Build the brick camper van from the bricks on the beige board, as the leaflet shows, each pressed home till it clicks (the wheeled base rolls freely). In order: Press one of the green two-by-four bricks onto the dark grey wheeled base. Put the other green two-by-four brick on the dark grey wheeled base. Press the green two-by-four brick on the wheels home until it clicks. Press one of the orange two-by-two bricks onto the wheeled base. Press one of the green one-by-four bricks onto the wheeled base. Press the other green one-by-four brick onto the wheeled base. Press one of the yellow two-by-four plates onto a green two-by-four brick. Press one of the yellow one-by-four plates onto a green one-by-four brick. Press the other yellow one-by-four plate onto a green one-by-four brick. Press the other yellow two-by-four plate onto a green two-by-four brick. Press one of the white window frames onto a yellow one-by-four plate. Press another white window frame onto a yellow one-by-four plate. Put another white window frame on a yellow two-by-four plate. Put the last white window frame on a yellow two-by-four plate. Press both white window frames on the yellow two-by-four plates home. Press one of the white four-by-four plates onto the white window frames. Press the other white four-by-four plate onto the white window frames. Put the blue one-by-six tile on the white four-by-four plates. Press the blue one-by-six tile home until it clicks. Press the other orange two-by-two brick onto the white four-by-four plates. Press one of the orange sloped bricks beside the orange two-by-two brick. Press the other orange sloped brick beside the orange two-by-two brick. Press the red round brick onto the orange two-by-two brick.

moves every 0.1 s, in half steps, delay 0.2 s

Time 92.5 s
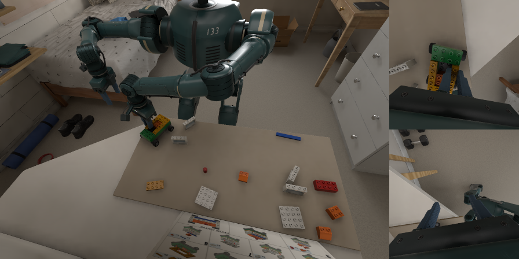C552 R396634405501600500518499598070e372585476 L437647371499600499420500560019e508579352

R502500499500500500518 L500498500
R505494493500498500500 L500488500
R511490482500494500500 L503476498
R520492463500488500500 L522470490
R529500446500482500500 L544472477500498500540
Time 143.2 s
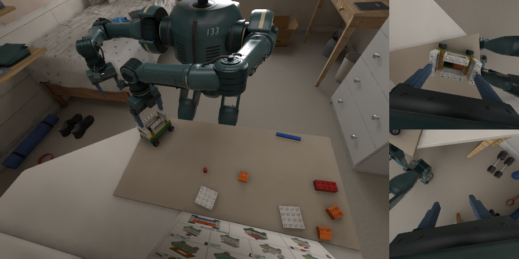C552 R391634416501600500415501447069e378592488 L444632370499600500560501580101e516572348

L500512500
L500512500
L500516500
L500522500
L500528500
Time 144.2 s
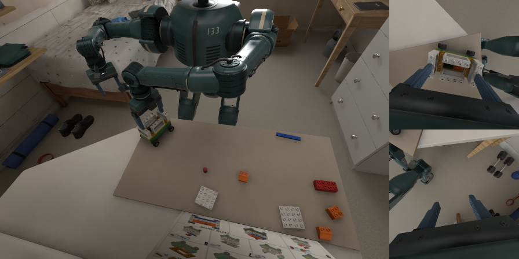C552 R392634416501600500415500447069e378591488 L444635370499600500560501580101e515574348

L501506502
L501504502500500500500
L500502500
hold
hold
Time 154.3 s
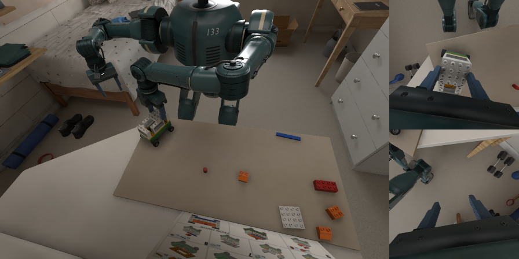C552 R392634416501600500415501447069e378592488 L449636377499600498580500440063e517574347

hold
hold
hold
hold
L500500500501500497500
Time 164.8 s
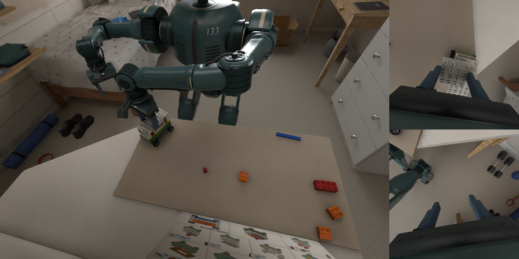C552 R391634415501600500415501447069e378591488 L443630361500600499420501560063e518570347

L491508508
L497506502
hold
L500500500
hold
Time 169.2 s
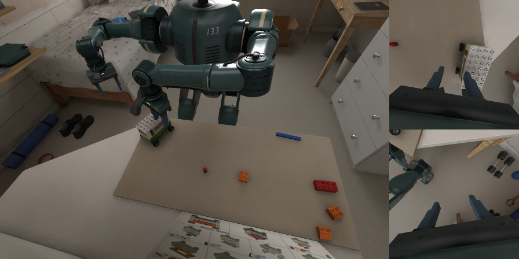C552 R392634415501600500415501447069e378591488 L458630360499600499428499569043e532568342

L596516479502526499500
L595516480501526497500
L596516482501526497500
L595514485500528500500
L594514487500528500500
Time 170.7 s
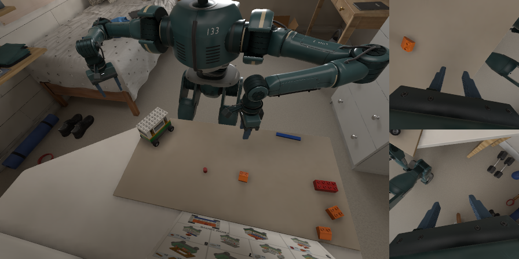C552 R391634415501600500415501447069e378591488 L538642352499600499497501600040e613579363

L596514514500524500500
L598514513499522498500
L598514513501520497500e529520619
L589516511501518497500e515522602
L576516507500514500500
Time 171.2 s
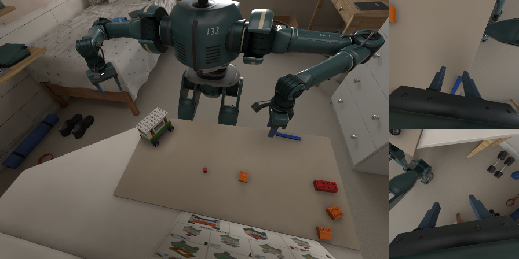C552 R391634416501600500415501447069e378591488 L565646356499600499520501598040e630584395

L560516505500510500500
L543518503499506498500
L525514499499504498500
L511510498
L503506501
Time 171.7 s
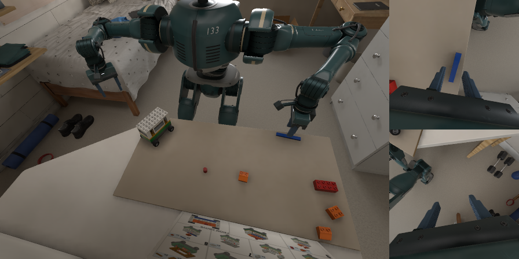C552 R391634416501600500415501447069e378591488 L585651358500600499532501595040e632587416

hold
L500500500
hold
hold
L500512500
L500526500
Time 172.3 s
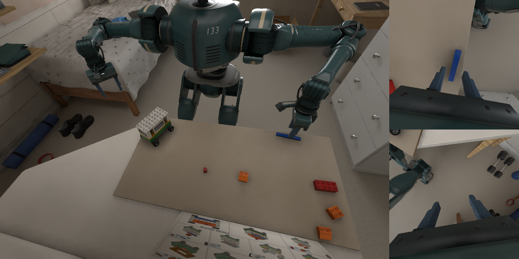C552 R391634415501600500415501447069e378591488 L586652358500600499533501595040e632587417

L500532500
L500530500500500500488
L500520500
L500512500
hold
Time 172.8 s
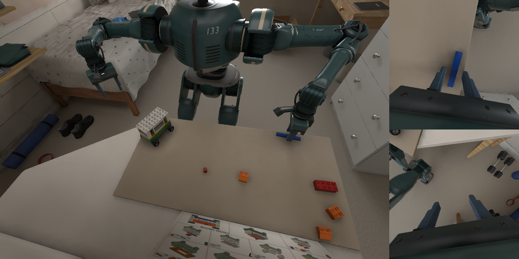C552 R391634415501600500415501447069e378591488 L586659358500600500533500595034e632586415

hold
L500500500500500500472
hold
hold
hold
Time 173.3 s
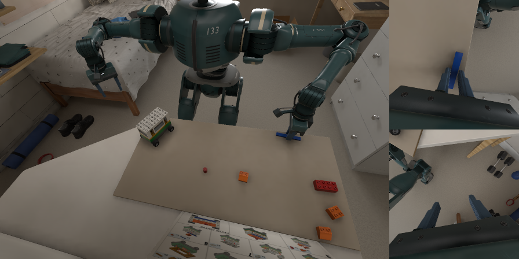C552 R391634416501600500415501447069e378591488 L586660358500600499533500595015e632586415

hold
hold
L496488500
L490474499e500506500
L474466499500496500500e499506487
L452462497500492500500e498506464
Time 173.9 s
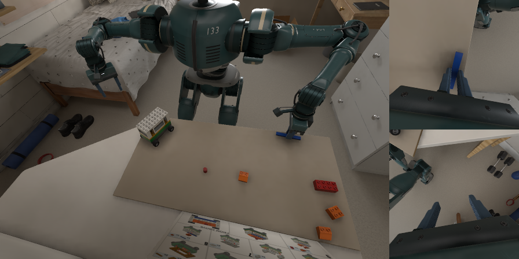C552 R391634415501600500415501447069e378591488 L586658358500600499533500595015e632586415

L427466489500488500500
L409476483501484502500
L400482479503482501500
L401484476500480500500
L403484475500478500500
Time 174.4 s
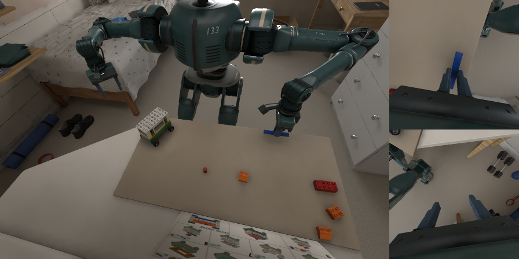C552 R391634415501600500415501447069e378591488 L567650355500600500522500598015e631585400

L403484475501476502500
L403484475499476503500
L402486478498474501500
L402486482500472500500
L404484486501472502500e414482427
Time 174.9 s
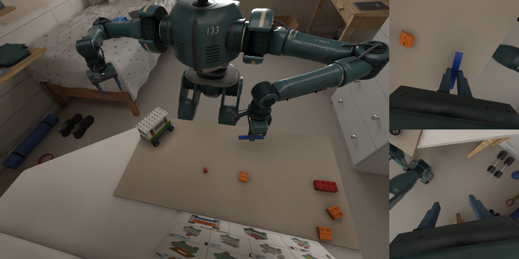C552 R391634415501600500415501447069e378591488 L540645348500600500501500600015e615579366

L404484490499472503500e414478439
L404484498498472501500
L404484505500470500500
L403484512500470500500
L405484520500470500500
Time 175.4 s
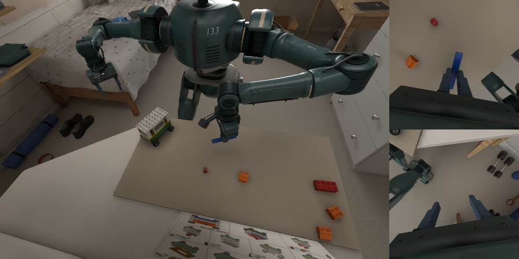C552 R391634415501600500415501447069e378591488 L513641346500600500474500597015e590574346

L407484523499472503500
L409484530499472503500e402482487
L409484534500472500500
L409484538500474500500
L409484543500474500500
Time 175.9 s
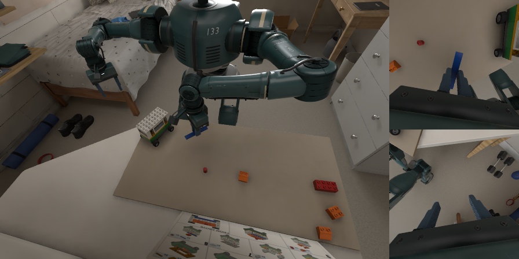C552 R392634415501600500415501447069e378591488 L487636353500600500448500585015e563570338

L410484545501476502500
L410484545499478503500
L410484545498478501500
L410484545500480500500
L416488539501484502500
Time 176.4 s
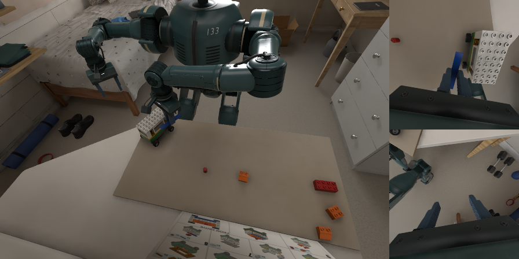C552 R391634415501600500415501447069e378591488 L462632365500600500430500571015e535568341

L426492531501486502500
L440496521498490501500
L454502513498494501500
L473508506
L488510503501498502500
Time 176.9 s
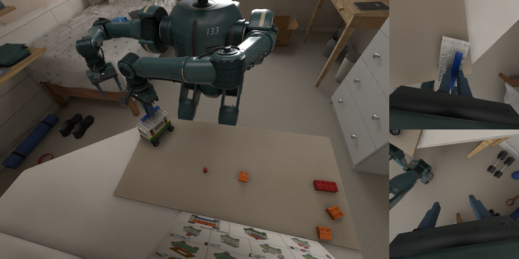C552 R391634416501600500415501447069e378591488 L442630374500600499421500561015e514567350

hold
L500502500500500500500
hold
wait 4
L499504498
L499508498
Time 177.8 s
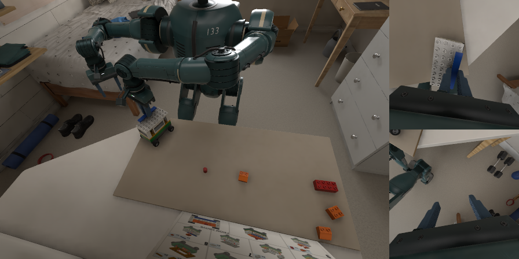C552 R391634415501600500415501447069e378591488 L439631374499600500420500560015e511569352

L500510500
L500510500
L500512500
L500512500
L500514500500500500500
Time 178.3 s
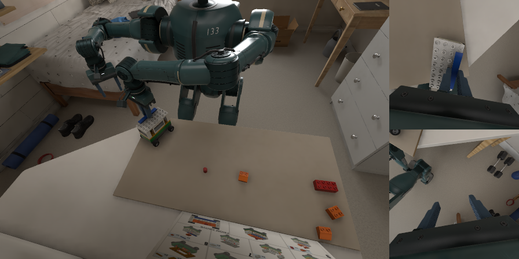C552 R391634416501600500415501447069e378591488 L439633374499600500420500560015e511570352

L500516500
L501510502
L501506502
L500504500
hold
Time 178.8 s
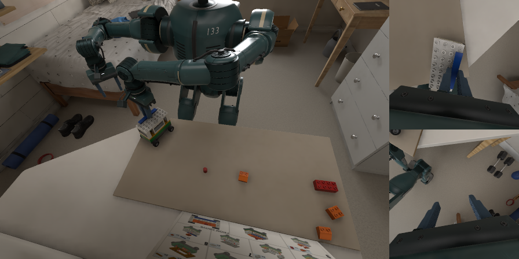C552 R392634416501600500415501447069e378591488 L439633374499600499420500560015e511570352

hold
hold
L501504502500500500510
L501504502500500500509
hold
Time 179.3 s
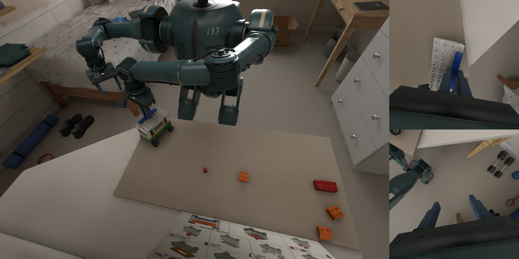C552 R391634416501600500415501447069e378591488 L439633374499600499420500560015e511570352

hold
L499496498
L499488498
L497484499
L495488503
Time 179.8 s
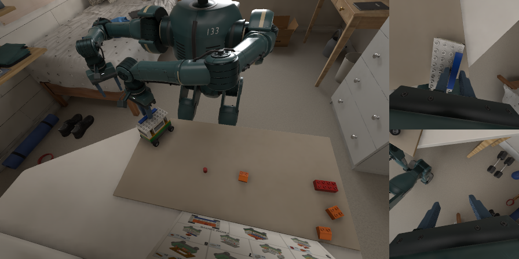C552 R391634415501600500415501447069e378591488 L439633374499600499420500560024e511570352

L489494509
L482498513
L482504513
L490510506
L498518501
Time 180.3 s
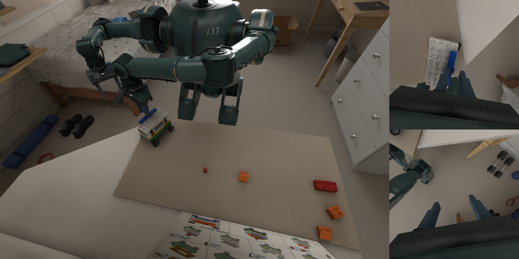C552 R391634416501600500415501447069e378591488 L436631376499600499420500560024e508569353

L500522500
L502522499
L502522499
L502514499
L500506500
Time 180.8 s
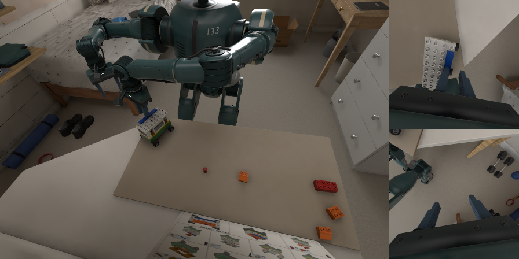C552 R392634416501600500415501447069e378591488 L435633376499600499420500560024e507570354

L500502500502500499500
hold
hold
hold
hold
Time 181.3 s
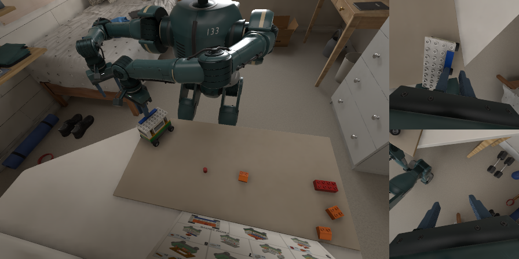C552 R391634416501600500415501447069e378591488 L435633376500600499420500560024e507570354

L503490498
L510480494500500500532
L529480483500502500500
L552488470500504500500
L575498457500506500500
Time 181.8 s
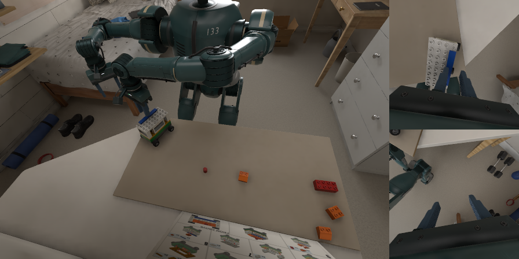C552 R391634416501600500415501447069e378591488 L437631375500600499420500560032e508569354

L588504449500508500500
L592508447500508500500
L594510446500508500500
L594510446501510497500
L594510446501510497500
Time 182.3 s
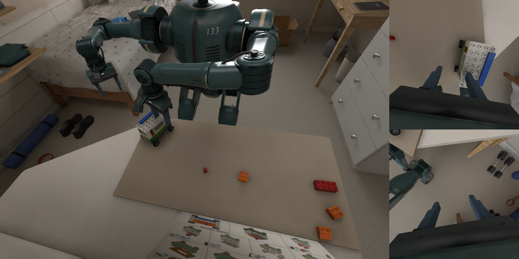C552 R391634415501600500415501447069e378591488 L459631363499600499424500565056e528567343

L592510447500510500500
L592510447500510500500e599502496
L592510447501512497500
L592508447501512497500
L592510447499512498500
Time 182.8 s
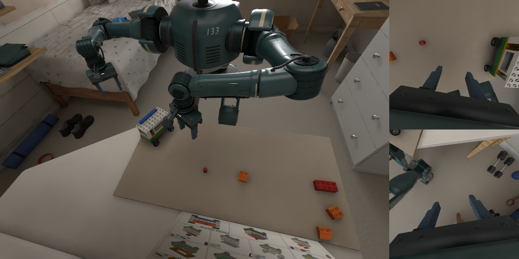C552 R391634415501600500415501447069e378591488 L485633348499600499431500572056e556569338

L592510447500512500500
L592510447500512500500
L592508447499512498500
L592508447499514498500e573504534
L591508445499514498500
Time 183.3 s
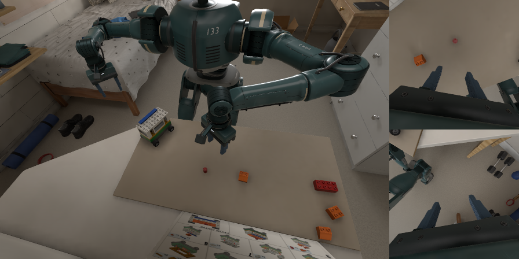C552 R391634415501600500415501447069e378591488 L510636333499600499440500580056e582572343

L591508445500512500500
L594510446500512500500
L594510446499512498500
L592510447499512498500
L591508445500512500500
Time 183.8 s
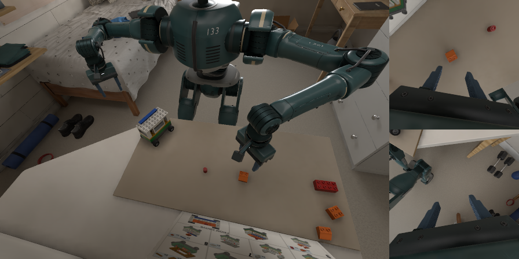C552 R391634415501600500415501447069e378591488 L536638318499600499450500587056e601575353

L591508445500512500500
L591510445499512498500e521502520
L593510444499512498500e511498512
L593508444499510498500
L592508447500508500500
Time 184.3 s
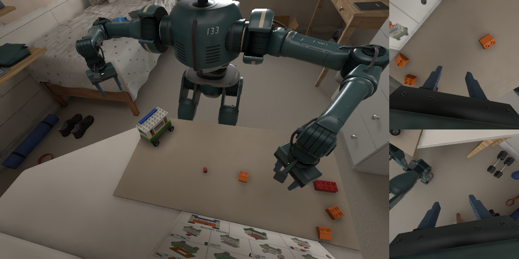C552 R391634415501600500415501447069e378591488 L561641303500600499461500592056e610578360

L592510447500508500500
L592512447499510498500
L580514451499508498500
L568520458499506498500
L549526469
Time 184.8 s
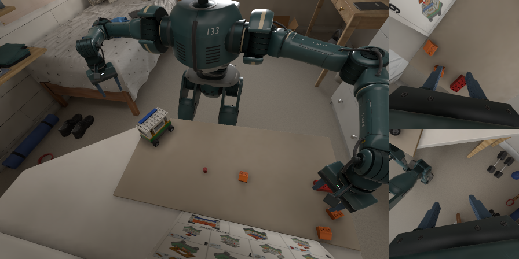C552 R391634415501600500415501447069e378591488 L587644288500600500469500595056e610579360

L530528480
L515524489
L504516495
hold
L500502500
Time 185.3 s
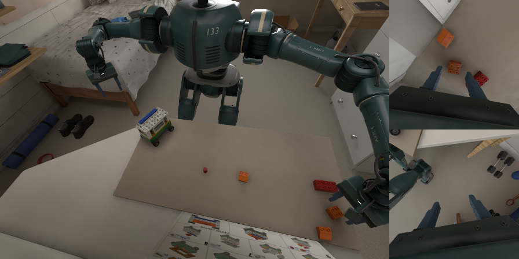C552 R391634415501600500415501447069e378591488 L597650282501600499471501596056e606582356

hold
hold
L500512500
L499524503501500502500
L499530503
L500528500500502500488
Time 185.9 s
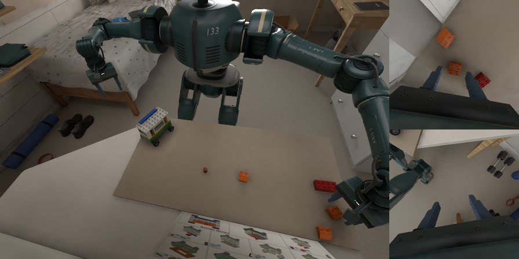C552 R391634416501600500415501447069e378591488 L597652282501600499470501596056e606583356

L500520500
L500512500
L500506500
hold
hold
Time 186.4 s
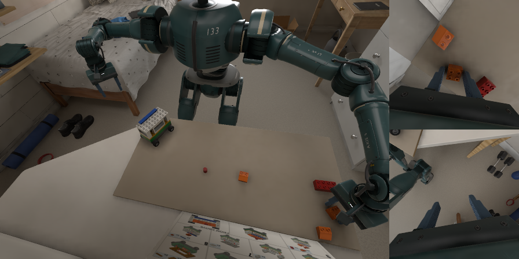C552 R391634415501600500415501447069e378591488 L597658282500600500471501596044e605585355

L500500500500500500460
L500500500500500500460
L500500500500500500461
hold
hold
hold
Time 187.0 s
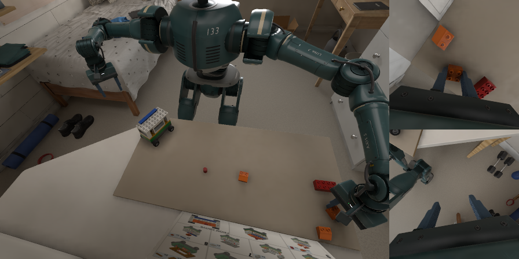C552 R391634415501600500415501447069e378591488 L597658282500600500471501596031e605585355

L497486502
L491474505
L476464514500502500500
L457462525500504500500
Re500502500 L434466538500508500500e521478520
L417474548500510500500e516482516
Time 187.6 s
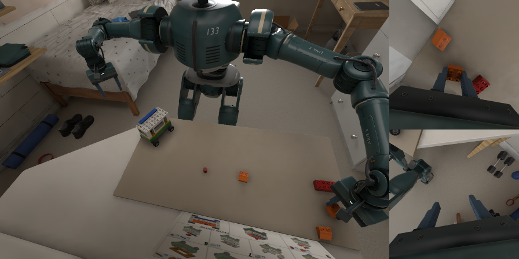C552 R391634415501600500415501447069e378591488 L594653284500600499472501596031e607583357

L408482553501512502500e512490514
L408484553501514502500e506494506
L408486553503516501500e496492498
L408486553502516499500
L408484553500518500500
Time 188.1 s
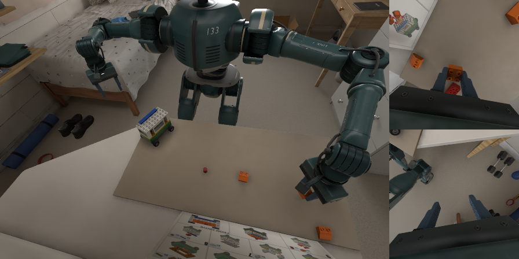C552 R391634415501600500415501447069e378591488 L572646297500600499482501598031e611580361

L410484552501518502500
L410486552501518502500
L407486551501520502500
L409486550500520500500e458484467
L410486552502520499500
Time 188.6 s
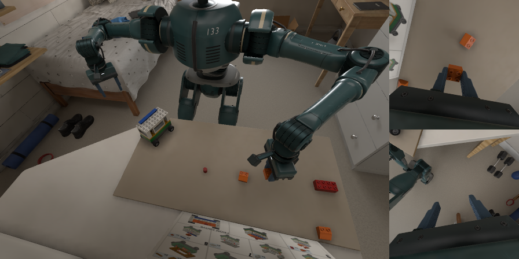C552 R391634415501600500415501447069e378592488 L547642311500600499498501600031e606578357

L410486552501520502500
L410486552501520502500
L412486551500520500500
L412486551500520500500e430484466
L410486552501520502500e425482469
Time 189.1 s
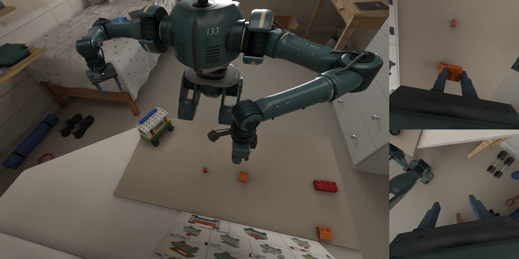C552 R392634415501600500415501447069e378592488 L522639325500600499518501598031e593575348

L409484550501520502500
L409484550500520500500
L410486552500518500500
L410486552500518500500
L409484550501518502500
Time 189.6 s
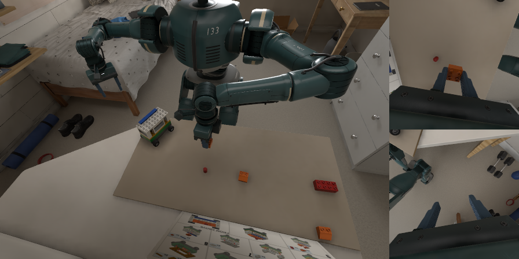C552 R391634415501600500415501447069e378591488 L497634340500600499536501593031e571571340

L409486550501516502500
L409486550500516500500e401488508
L408486553500516500500e401486516
L410484552501514502500
L416488546499512503500
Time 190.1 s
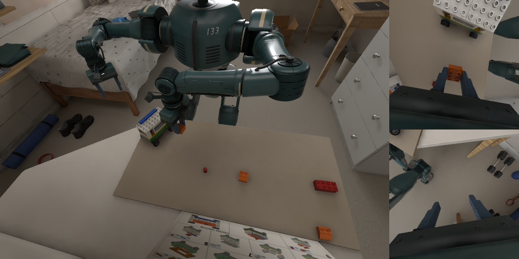C552 R392634415501600500415501447069e378592488 L472631354501600499551500586031e544568339

L427492542498508501500
L445498532500506500500
L460504523501504502500
L476508514
L488508507500502500500
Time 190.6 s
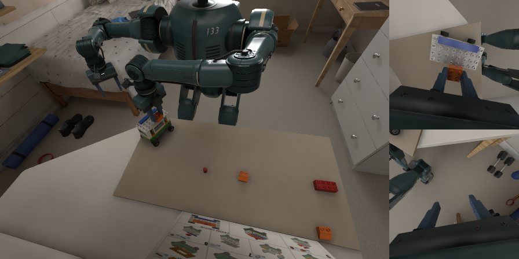C552 R391634416501600500415501447069e378591488 L452628366501600499559500581031e522567345

L496506500500502500500
hold
hold
hold
hold
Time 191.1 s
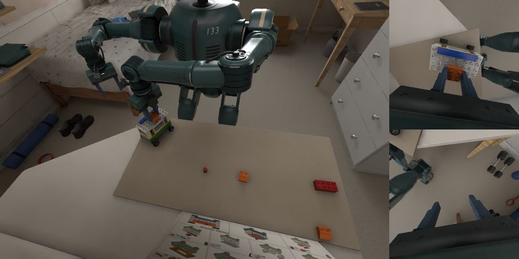C552 R391634415501600500415501447069e378591488 L447629368500600499561500580031e519569347

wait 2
L500506500
L500512500
L500512500
L500508500
L498506501
L498504501
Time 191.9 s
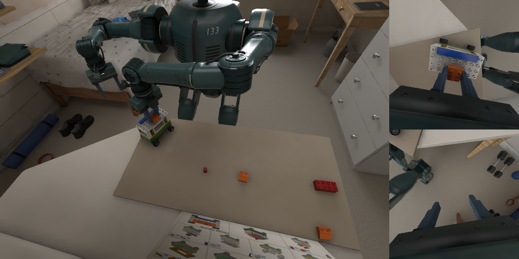C552 R391634415501600500415501447069e378591488 L447631368500600499560500580031e519570347

L500508500
L501514502
L501516502
L500518500
L500516500
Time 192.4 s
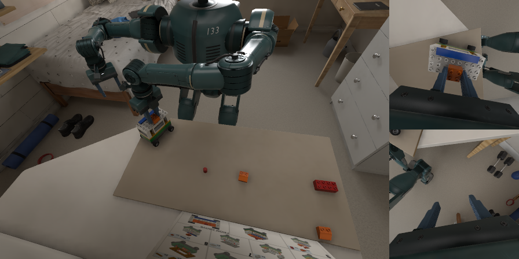C552 R392634416501600500415501447069e378591488 L447632368500600499560501580031e518570347

L501514502
L501508502
L500502500
hold
hold
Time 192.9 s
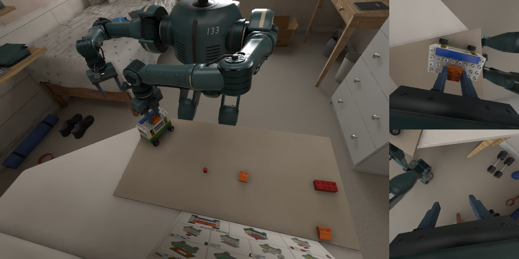C552 R392634416501600500415501447069e378591488 L447633368500600499560501580031e518570347

hold
L500500500500498500510
hold
hold
hold
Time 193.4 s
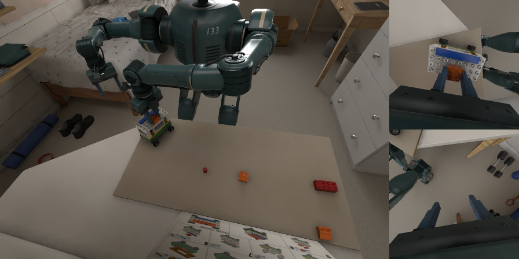C552 R391634416501600500415501447069e378591488 L447633368500600499560501580032e518570347

L500494500
L500480500
L507466496500502500500
L520458486500506500500
L541468474500512500515
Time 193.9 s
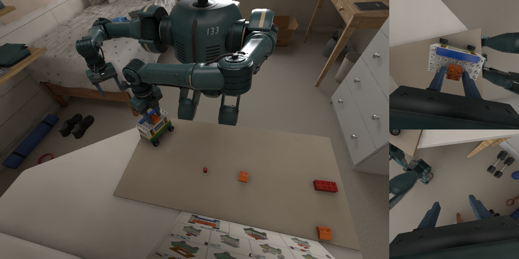C552 R391634415501600500415501447069e378591488 L447631368500600499560501580041e519569347

L567494459500520500500
L581514449500526500500
L583522448502530499500
L580524451502534499500
L579524452499536498500
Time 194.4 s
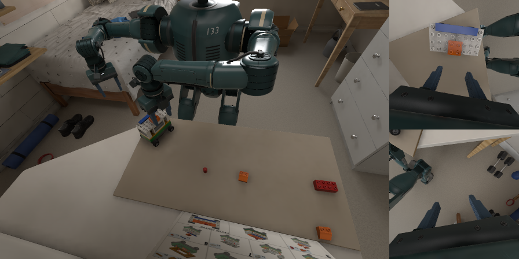C552 R391634415501600500415501447069e378591488 L460626359499600499571501571056e533568341

L579524452499536498500
L578524451500538500500
L576524452500540500500e580510502
L577524453499540498500
L576522452499540498500
